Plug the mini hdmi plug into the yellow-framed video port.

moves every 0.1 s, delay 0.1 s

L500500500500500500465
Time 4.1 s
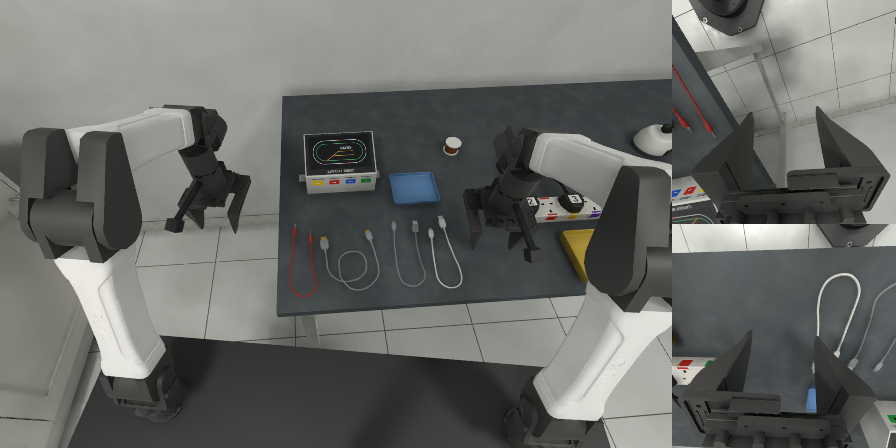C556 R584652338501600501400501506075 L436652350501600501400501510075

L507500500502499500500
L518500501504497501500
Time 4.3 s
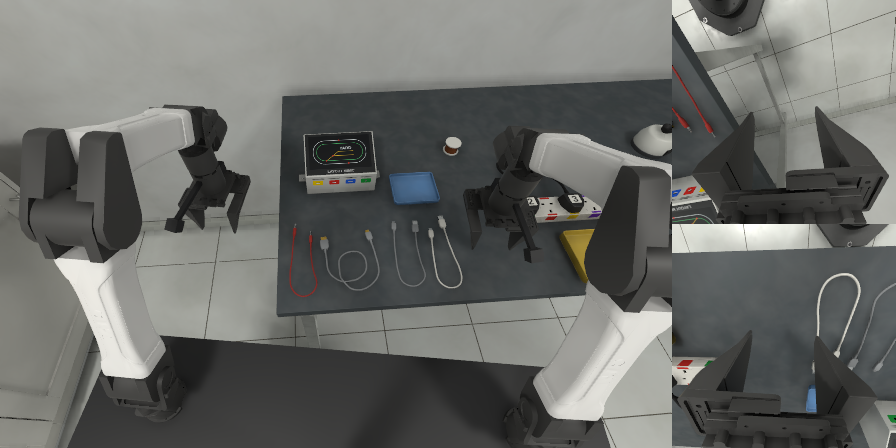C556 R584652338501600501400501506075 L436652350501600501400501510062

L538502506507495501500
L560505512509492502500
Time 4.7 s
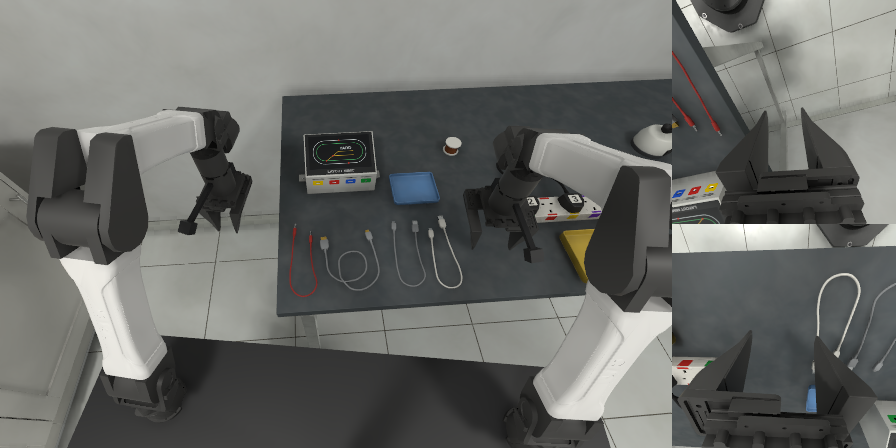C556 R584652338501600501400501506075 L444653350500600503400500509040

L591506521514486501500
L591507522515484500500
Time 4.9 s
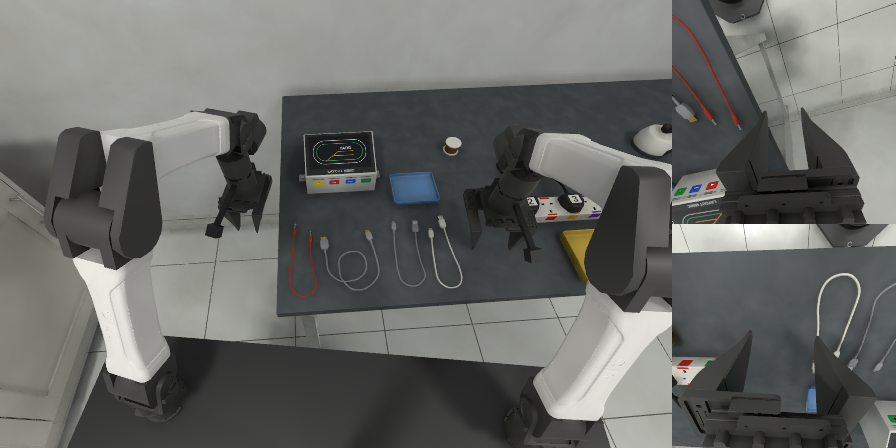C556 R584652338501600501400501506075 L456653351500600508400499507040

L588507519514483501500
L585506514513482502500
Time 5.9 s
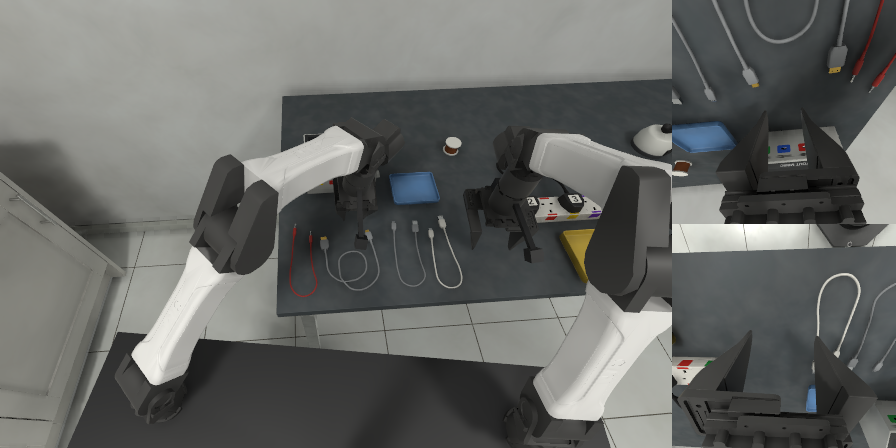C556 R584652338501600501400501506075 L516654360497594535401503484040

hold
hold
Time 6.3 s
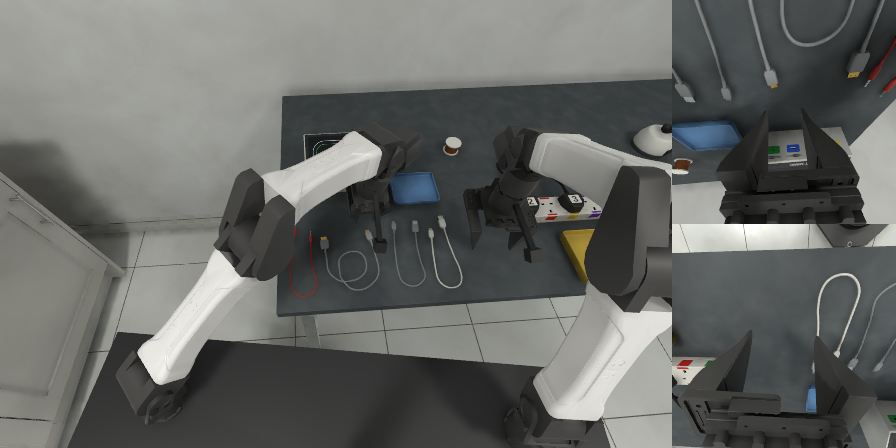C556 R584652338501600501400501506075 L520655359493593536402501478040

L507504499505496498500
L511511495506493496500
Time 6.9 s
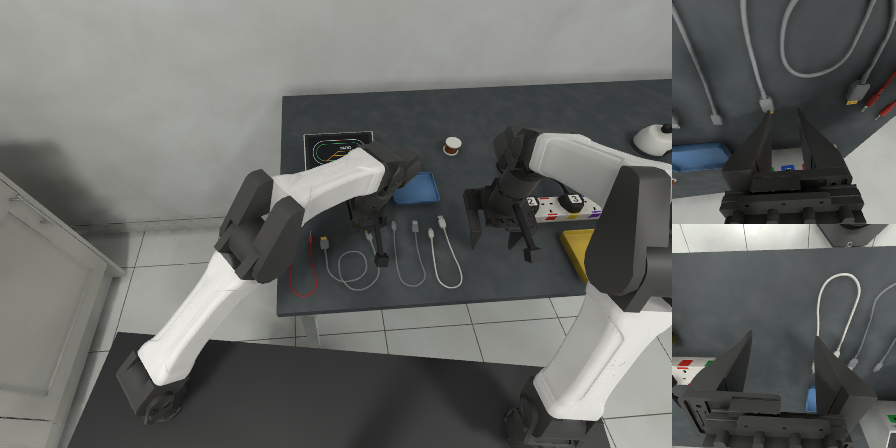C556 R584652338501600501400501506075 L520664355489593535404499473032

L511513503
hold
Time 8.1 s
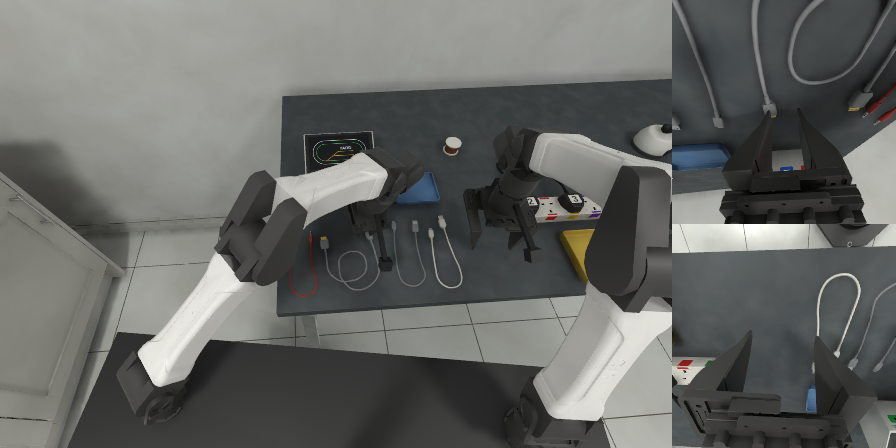C556 R584652338501600501400501506075 L521665354489592537405500470031

hold
hold
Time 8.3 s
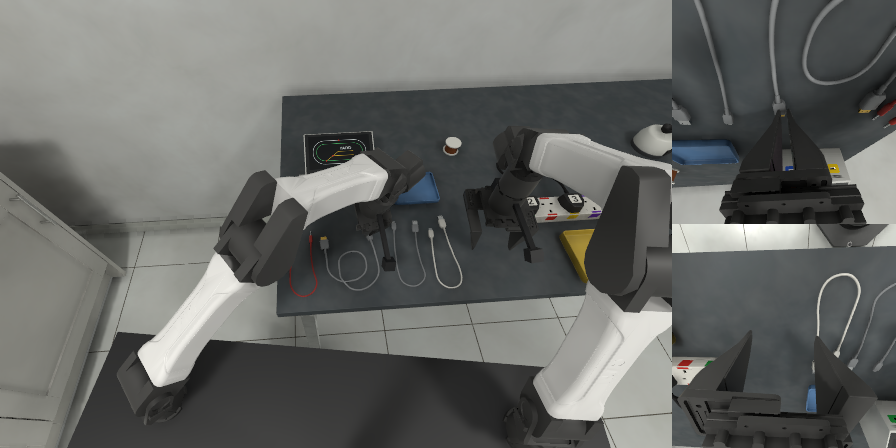C556 R584652338501600501400501506075 L524665355493592539405506470000

hold
hold
L504518494497499499528
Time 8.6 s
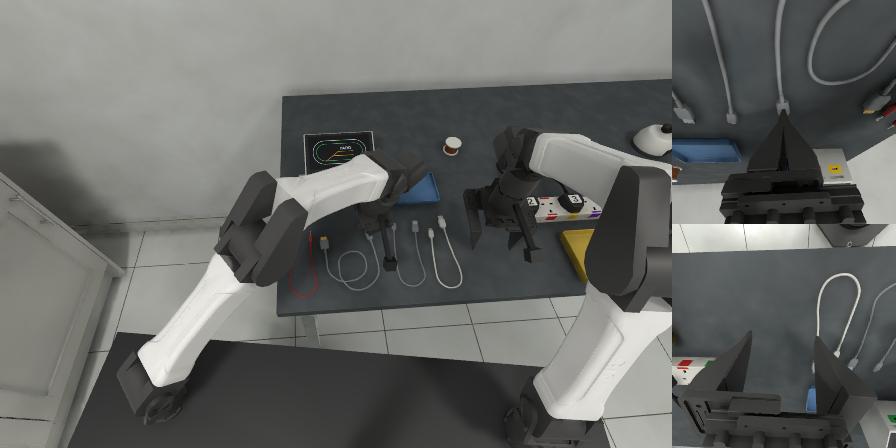C556 R584652338501600501400501506075 L524665355494592539405506470000

hold
hold
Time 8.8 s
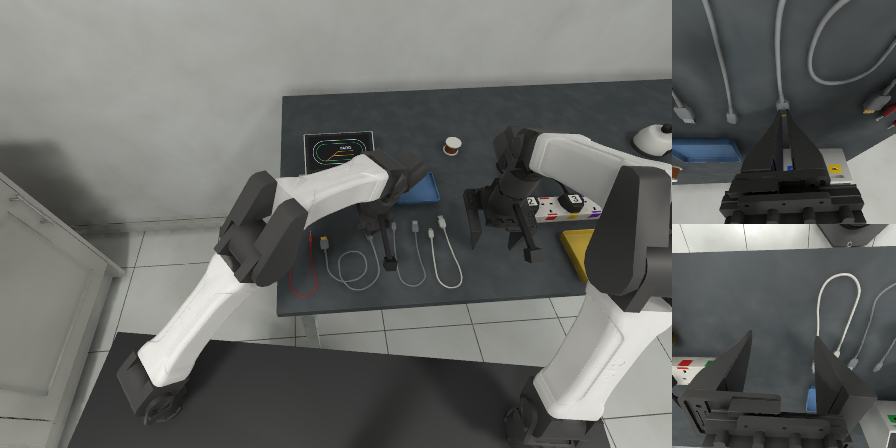C556 R584652338501600501400501506075 L524665355494592539405506470017

hold
hold
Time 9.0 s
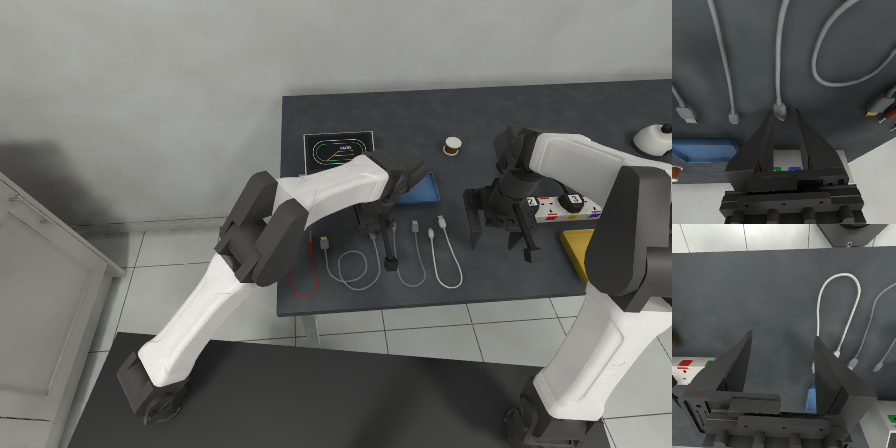C556 R584652338501600501400501506075 L525665355495592538405507470028

hold
hold
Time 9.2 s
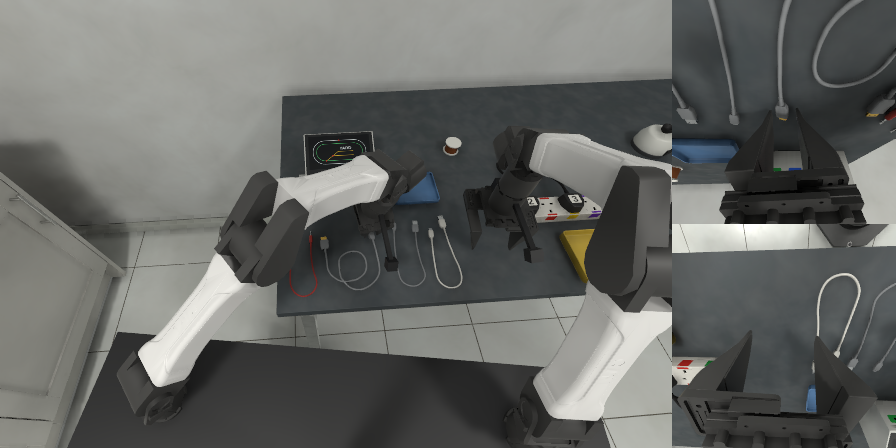C556 R584652338501600501400501506075 L525665355495592538405507469028

hold
hold
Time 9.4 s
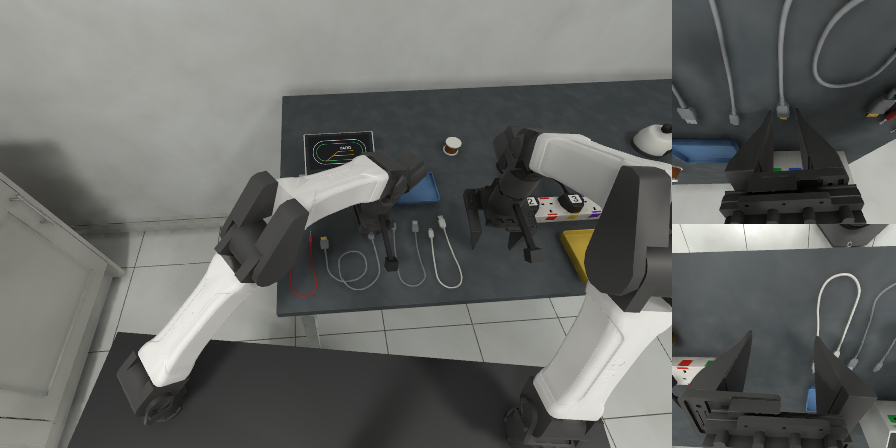C556 R584652338501600501400501506075 L525665355495592538405507469028

hold
L501516494498500501500
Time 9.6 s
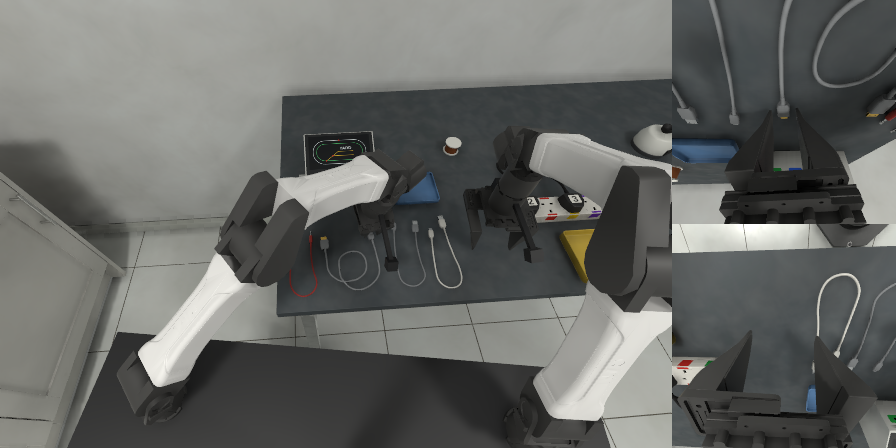C556 R584652338501600501400501506075 L525665355495592538405507469028

hold
L501516494498501501500
L501517492497504502500
L501518491496508502500
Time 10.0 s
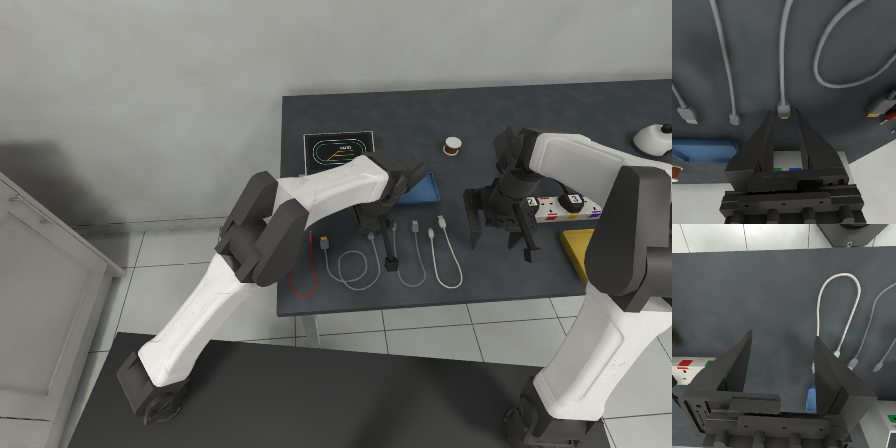C556 R584652338501600501400501506075 L525665355495592538405508469028

L501518491
L500518491496506503500
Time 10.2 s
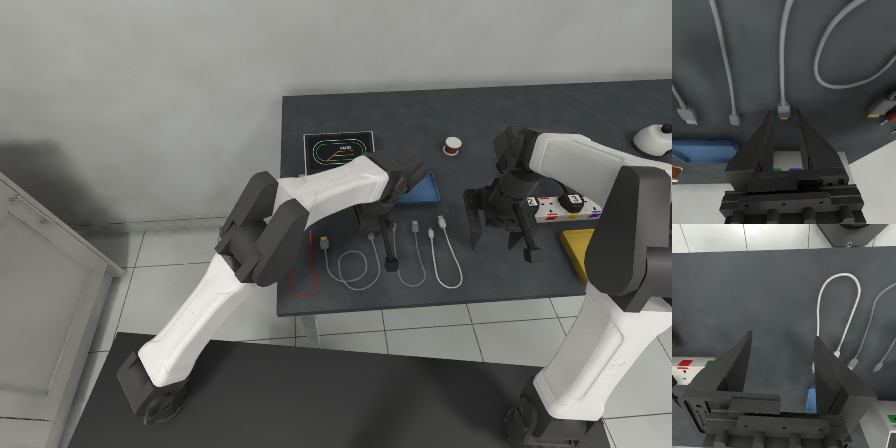C556 R584652338501600501400501506075 L525666355495592538405508470028

hold
hold
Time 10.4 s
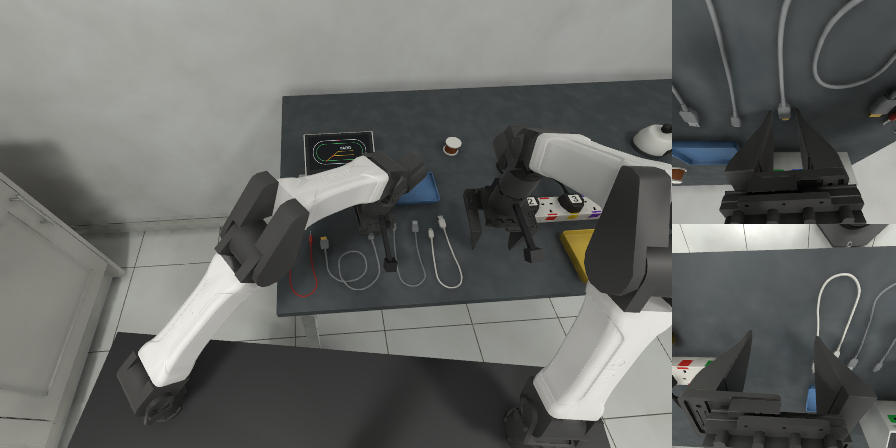C556 R584652338501600501400501506075 L526666355496592538404507473028

L500515493
hold
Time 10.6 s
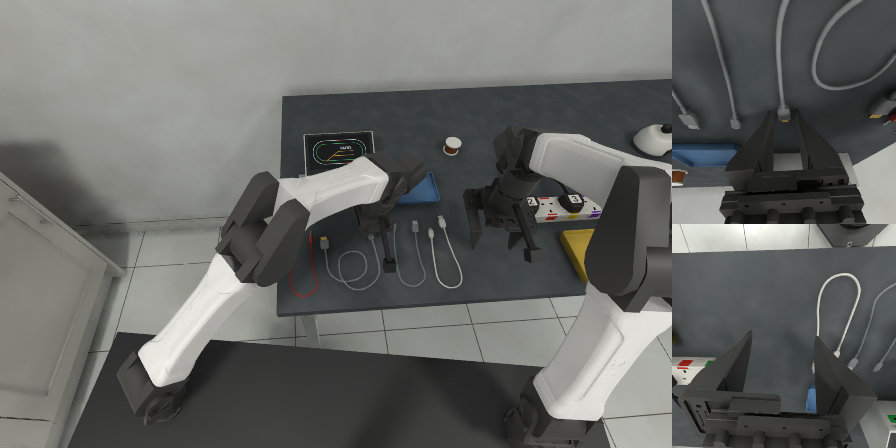C556 R584652338501600501400501506075 L525667355496593538404507473028

hold
L500513494498502502472
hold
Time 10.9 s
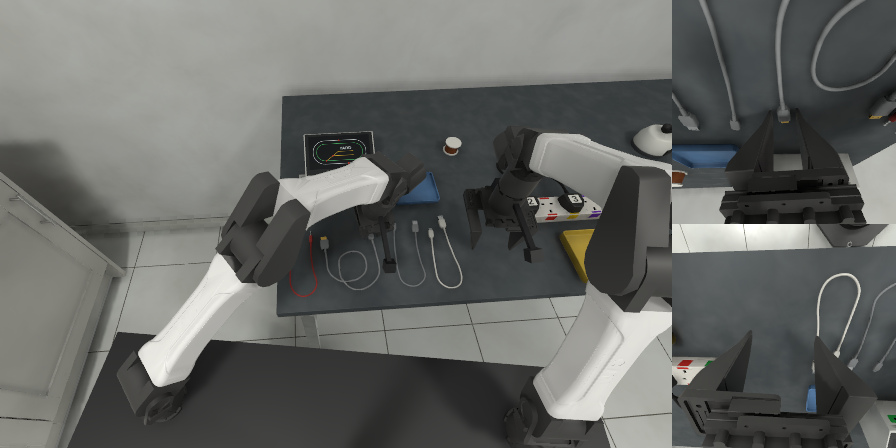C556 R584652338501600501400501506075 L525667355496593538404506473028

hold
hold
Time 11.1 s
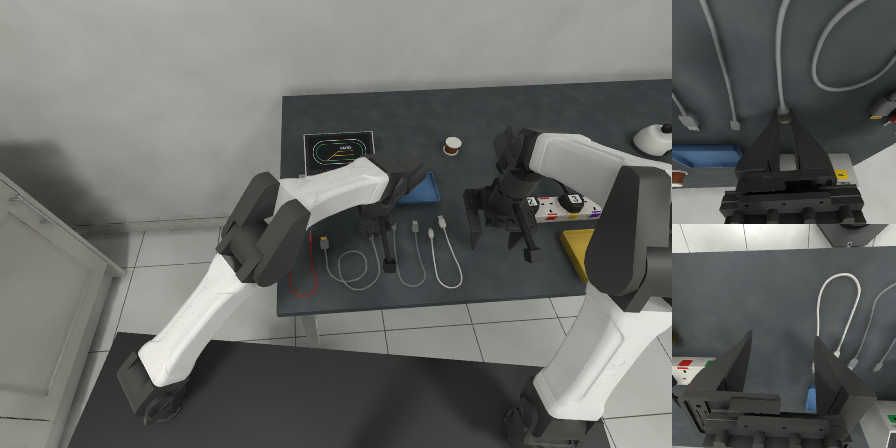C556 R584652338501600501400501506075 L525667355496593538404507473014

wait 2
R493502504503502503460 L499495497499506500500
R486504509507505506460 L499476500501512499500
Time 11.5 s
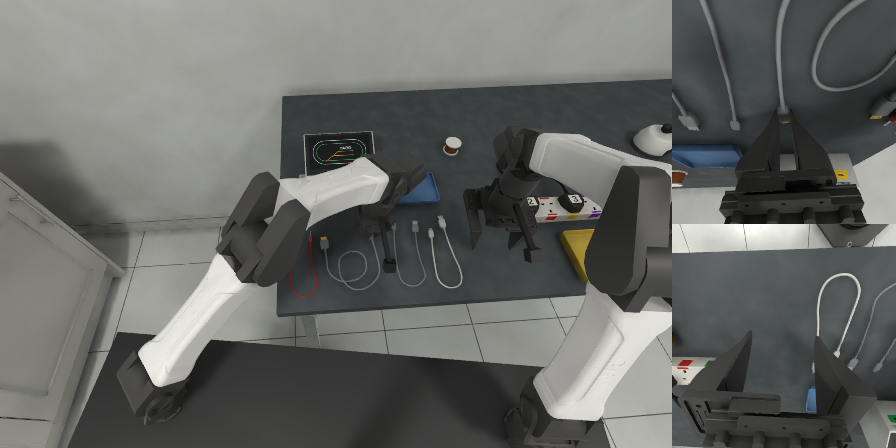C556 R584652338501600501400501506075 L525667355496593538404507473014

R478506516510508510460 L497457500502521498500
R471509521513511514473 L495441499503530497500
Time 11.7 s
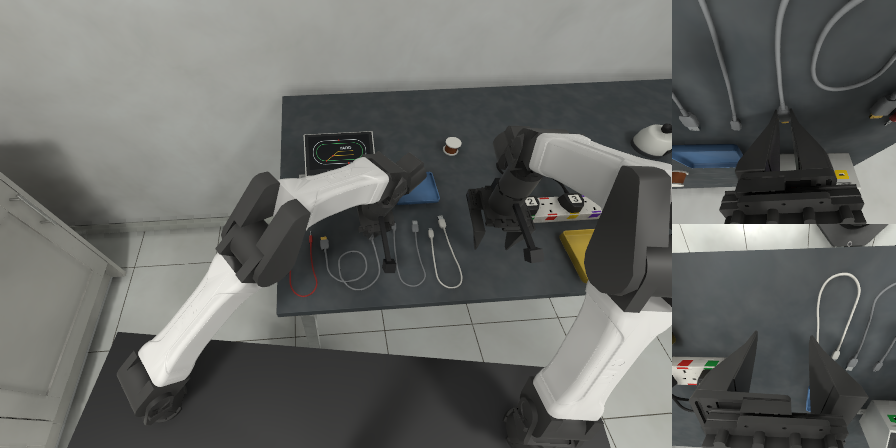C556 R584652339501600501400501506051 L525666355496593538404506474014

R464510527516513517500 L497437499505537495500
R459510533519514520500 L500441502507541494500
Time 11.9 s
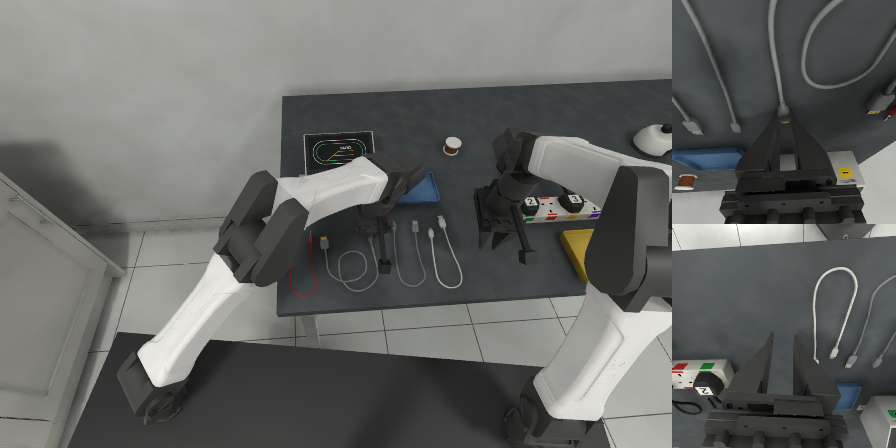C556 R582654340497600504401497510024 L524664354498593537402505482014

R454507537520515522500 L500455504507543494500
R450503539521514525500 L499472503506545495500
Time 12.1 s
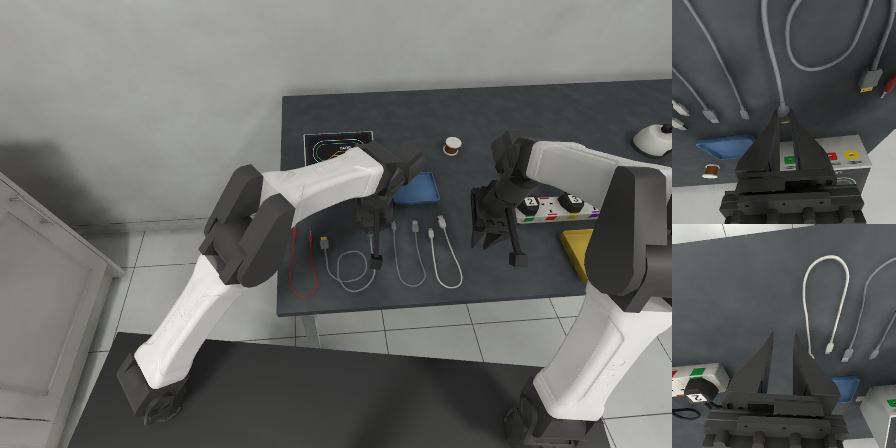C556 R578656342491599509402490515024 L524655354506592539400507497014

R448498541522514526500 L498484501505546497500
R447493540522513528500 L497487499505547497500
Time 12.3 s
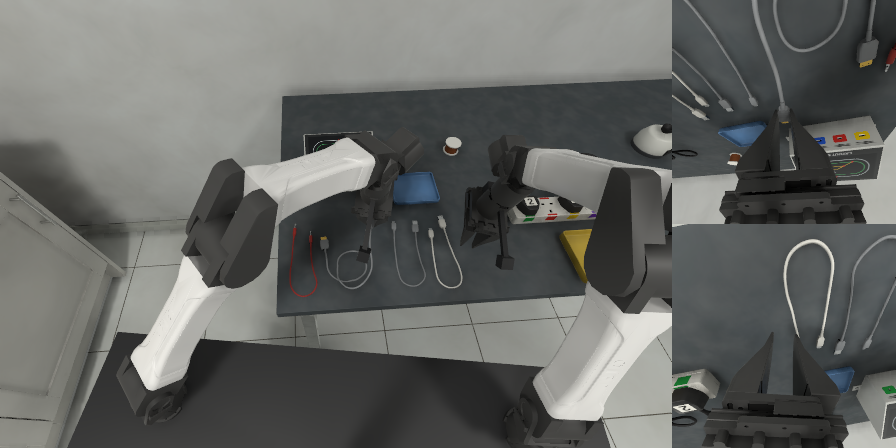C556 R573659345484598515404481520024 L523650354514591540401509514014

R446487538521512529500 L498482499506547496500
R446481535520511531500 L498477499507547495500
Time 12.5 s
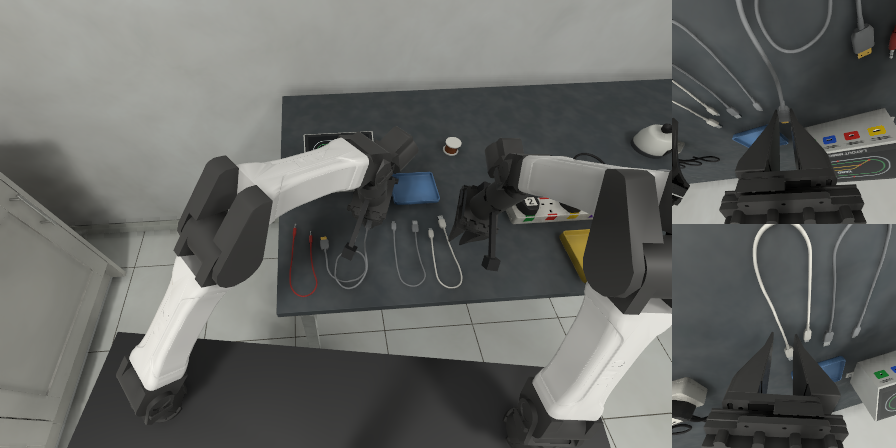C556 R568660349476594523407470523024 L522651354520591536405508531014

R447476532519509532500 L497474497507547494500
R448472529518507533500 L494475495506547495500
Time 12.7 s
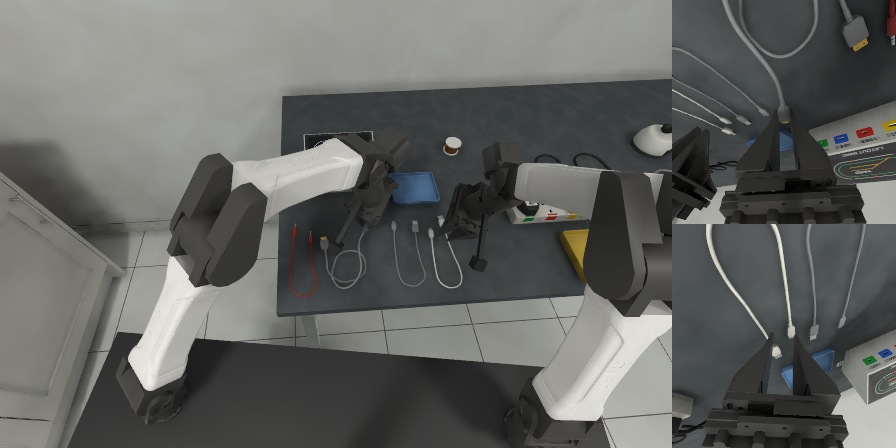C556 R562660352467589530412459525024 L521650353526591532412509547014

R449468523517505534500 L492477493505547495500
R449465518516503534500 L493479493505547495500
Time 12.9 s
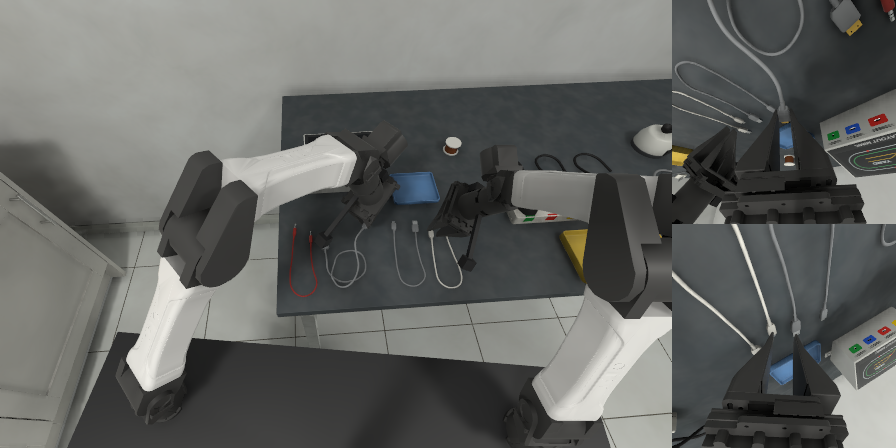C556 R556659355458583537419447526024 L521648352533590529422509562014

R450461511515500535500 L495476496507547495500
R451457505514498535500 L496473497508547494500
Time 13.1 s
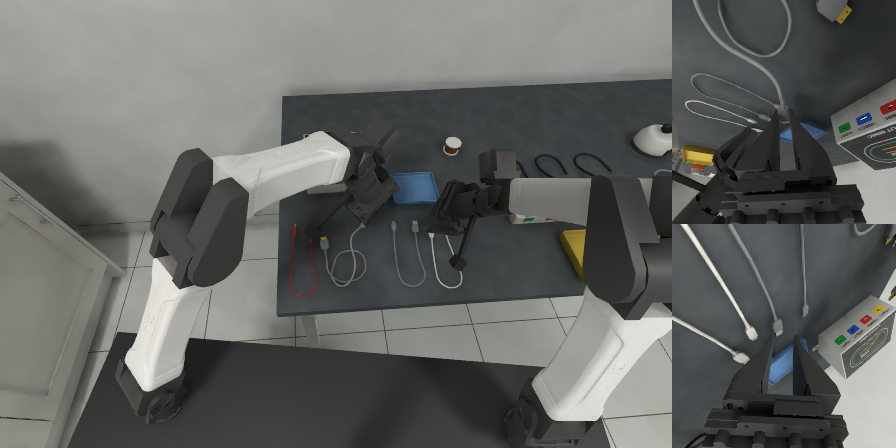C556 R551658357449575542427436525024 L520646352539589524435509575014

R453453499513495535500 L495479495506547495500
R456449492512493535500 L494486493504547496500
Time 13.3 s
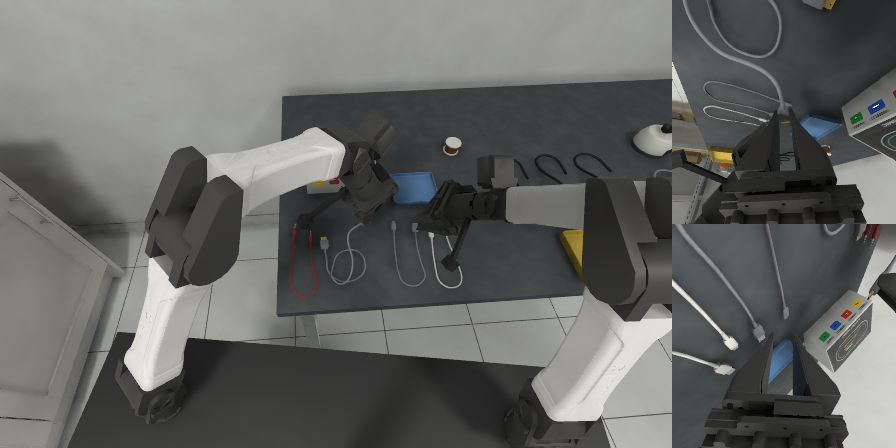C556 R545655357440566545436427523024 L519645352545588518449508586014

R461447484510490535500 L493486493503547496500
R464446476509487534500 L493484494504547496500
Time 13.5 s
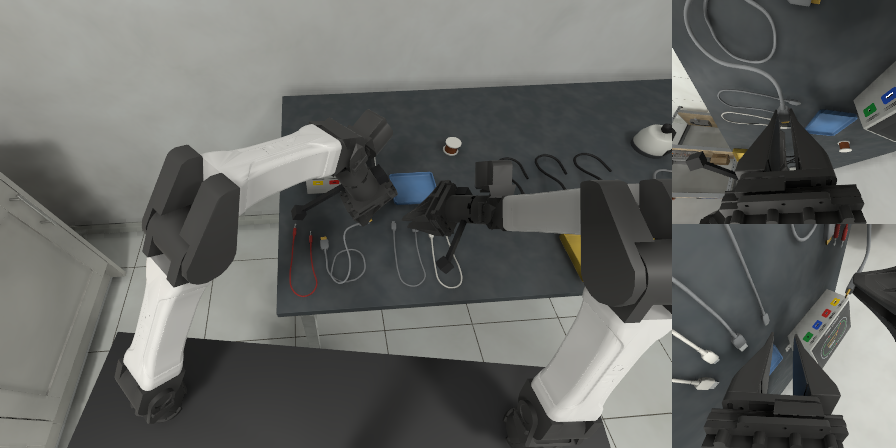C556 R540652356432556547446418520024 L518644351548587511466507594014

R468447471508485532500 L492486493503547496500
R471450468507484529500 L491490491503547497500
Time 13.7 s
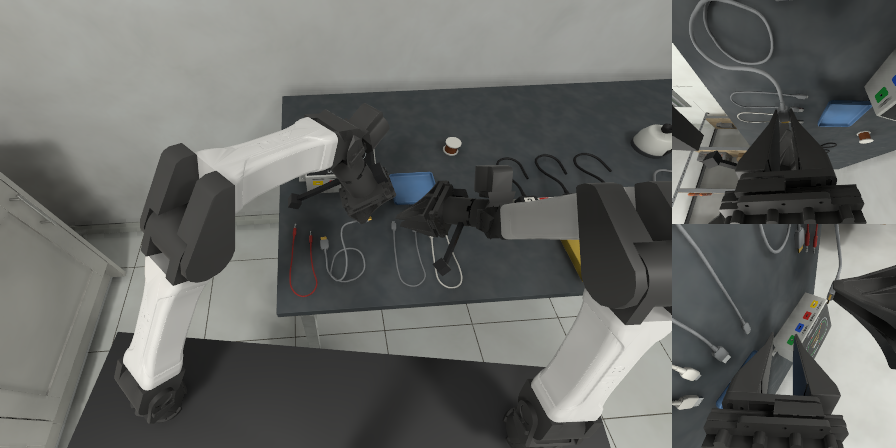C556 R536648354424546546457411517024 L518641351551586505483505598014

R475454467507484525500 L490496490501542499500
R479459469506485521500 L490500490500536500500
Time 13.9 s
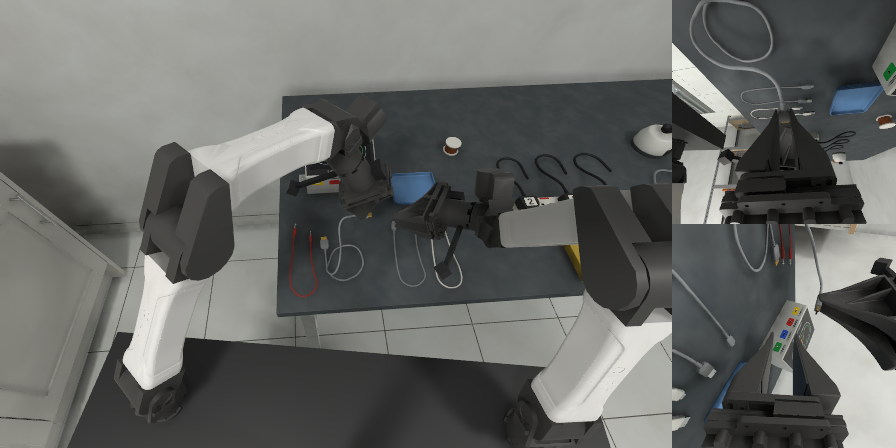C556 R532643351417535542467406514024 L517638351553585498501501600014

R485466475 L491503491499527500500
R490472482505491511500 L493504492498519500500
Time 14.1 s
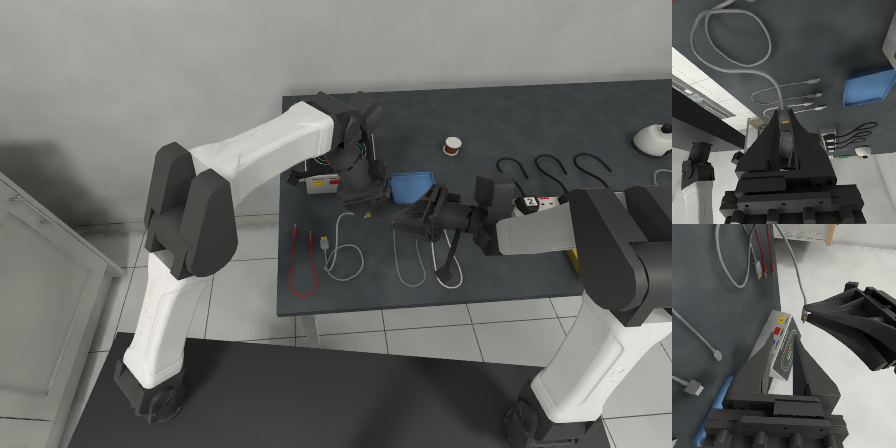C556 R529640347411527538476404511024 L516637350552585491518500598014

hold
hold
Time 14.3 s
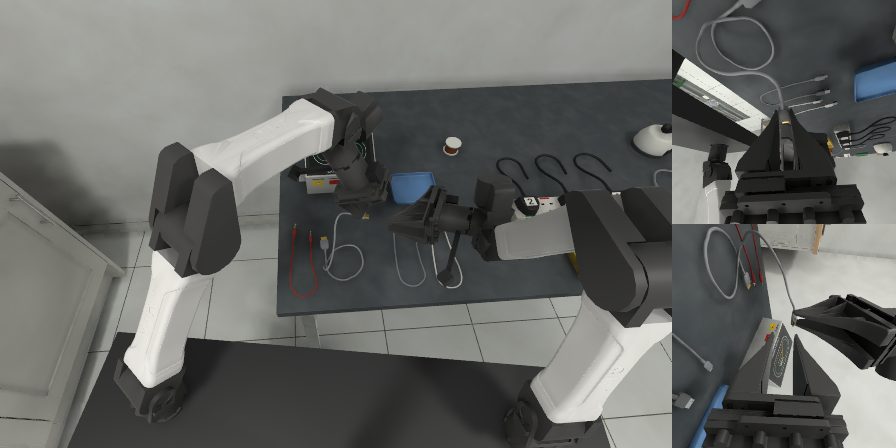C556 R528637344409521535481402510024 L515637349551585486527499596014

L499504499
hold
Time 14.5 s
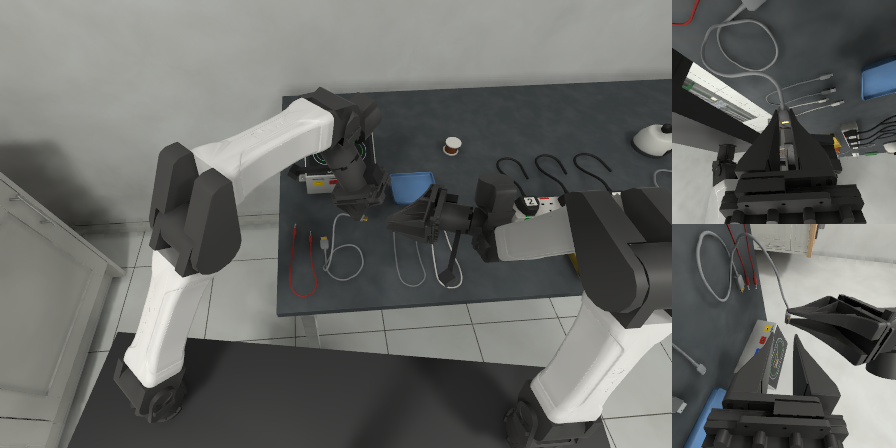C556 R528635344408519533483402508024 L514637348550585483531500595014

R496492495
R493497498501497503500
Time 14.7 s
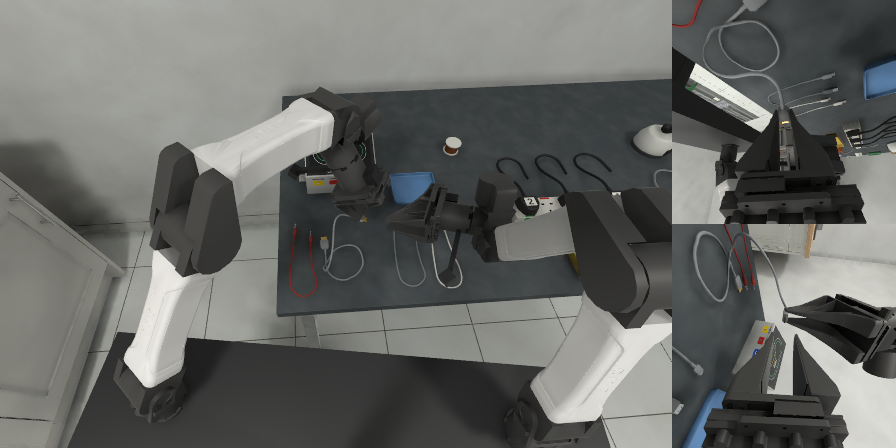C556 R528635344407518533483402508024 L514637348550585483533500595014

R488502501500496504500
R482505503500495506500
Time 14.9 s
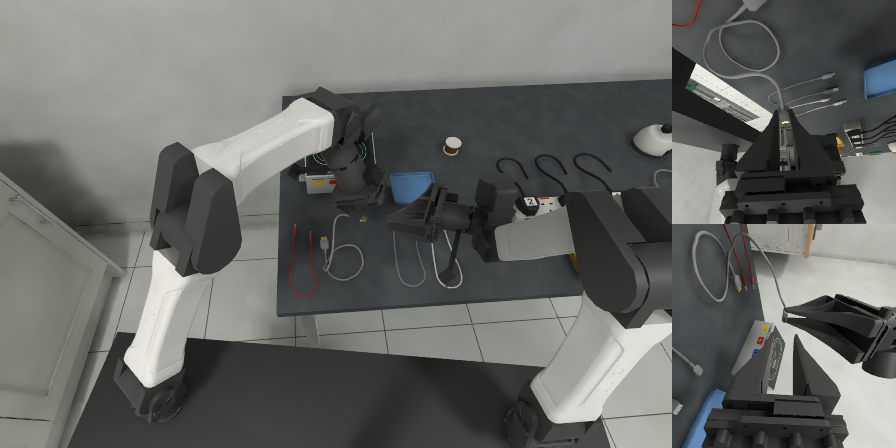C556 R527634344407518533484402507024 L514637348550585482533500594014

R476509505500494508500
R475509509500496507500
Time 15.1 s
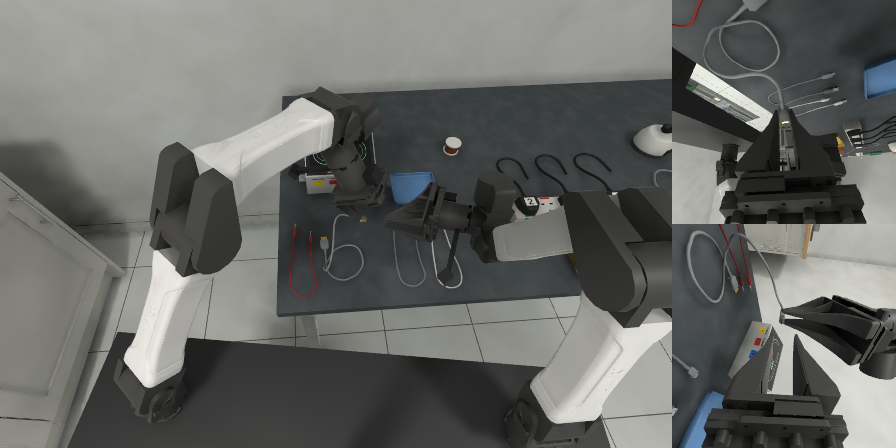C556 R526635344407516532485401507024 L514637348550585482533500594014

R477503511502499505500
R483496511
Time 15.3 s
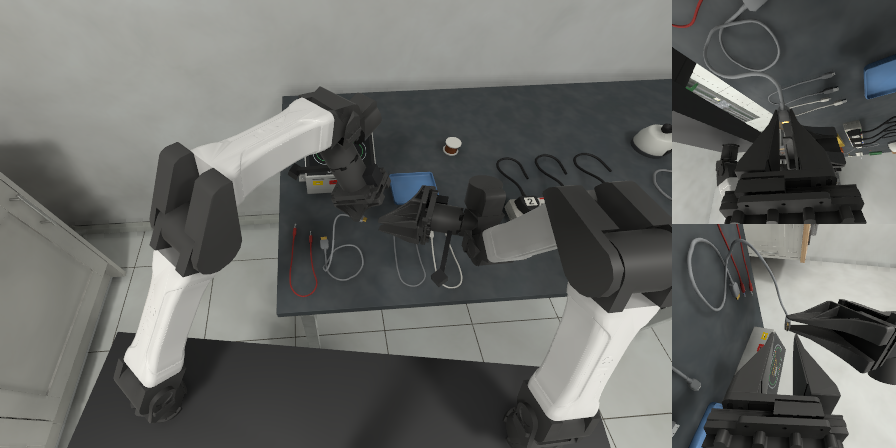C556 R523638344406515530487401509024 L514637348550585482533500594014

hold
hold
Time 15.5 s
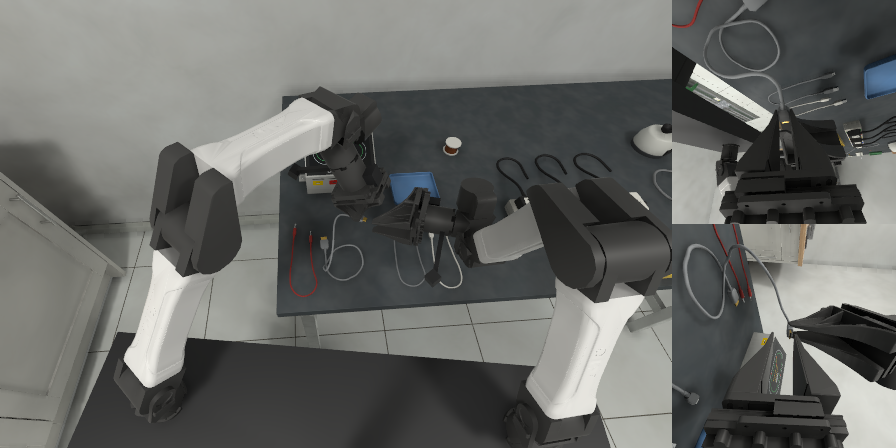C556 R520638344405513528489401509024 L514637348550585482533500594014

hold
R496501507
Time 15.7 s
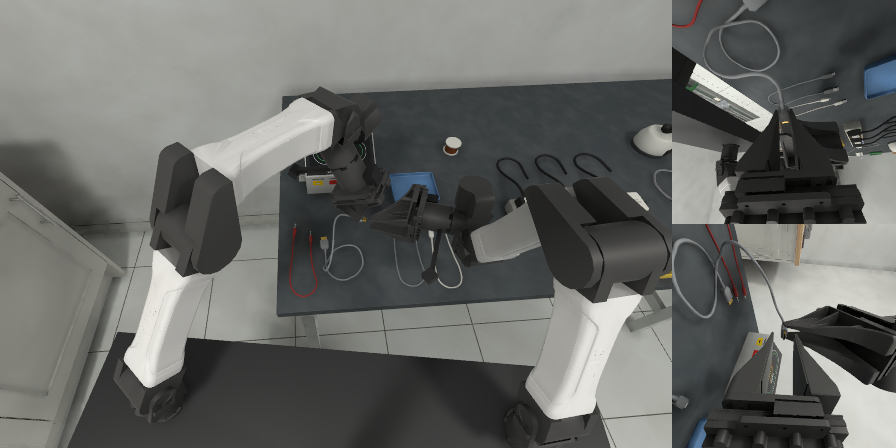C556 R519637345405512529490401507024 L514637348550585482533500594014

R494503506500501500500
R492503507
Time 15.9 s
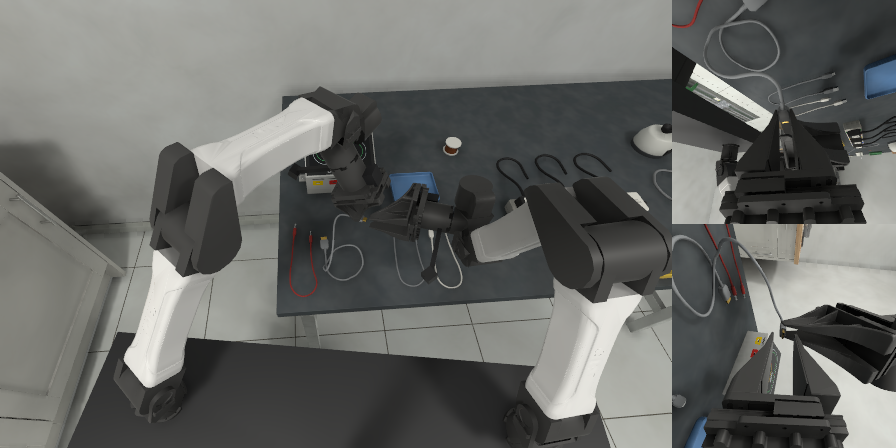C556 R519637346405512529490401507024 L514637348550585482533500594014

R490503508
R489502509
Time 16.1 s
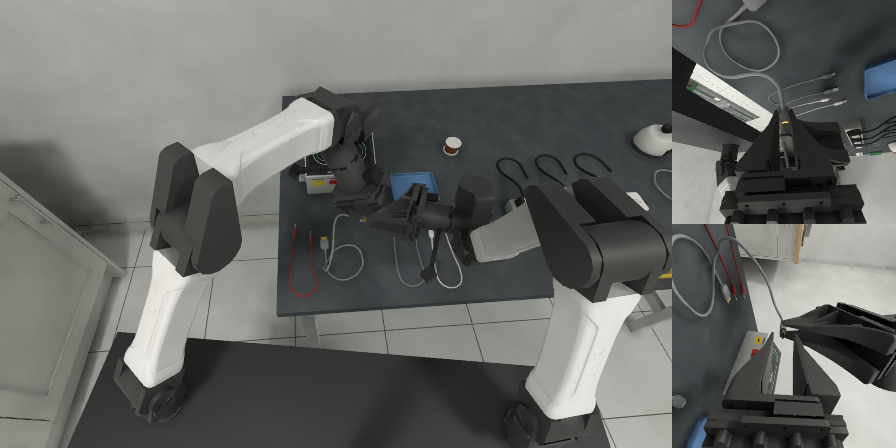C556 R519637346405512530490401507024 L514637348550585482533500594014

R489502510
R491502508
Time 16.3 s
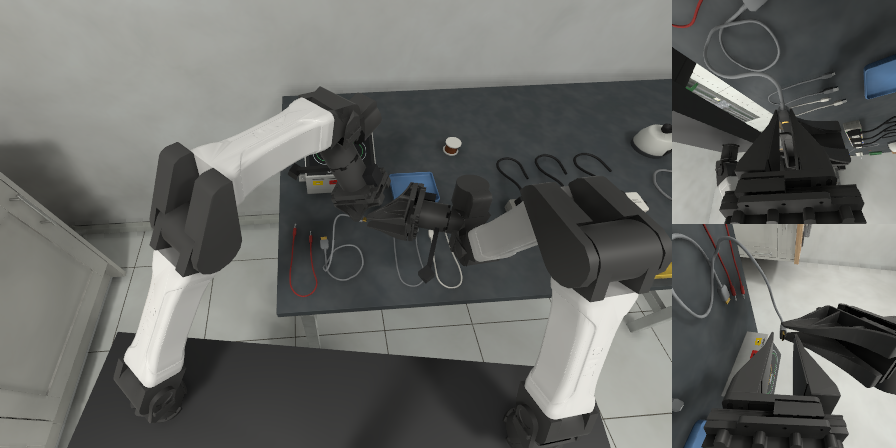C556 R518637346405512529490401507024 L514637348550585482533500594014

R494502506
hold
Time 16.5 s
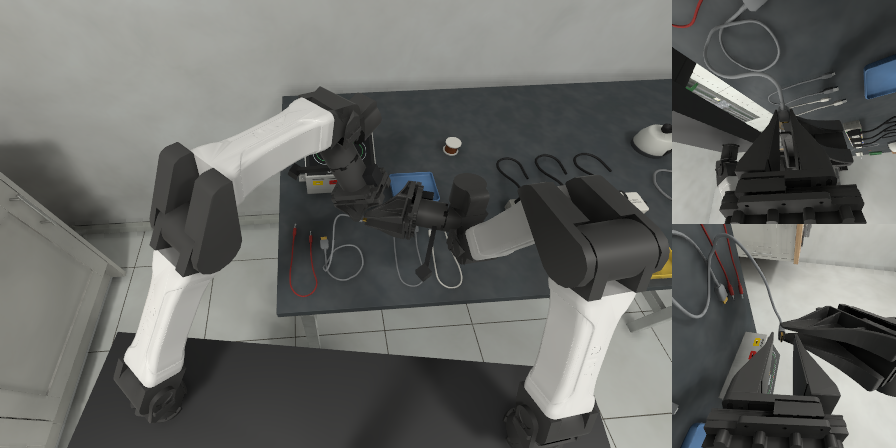C556 R517637347405512529490401506024 L514637348550585482533500594014

hold
hold
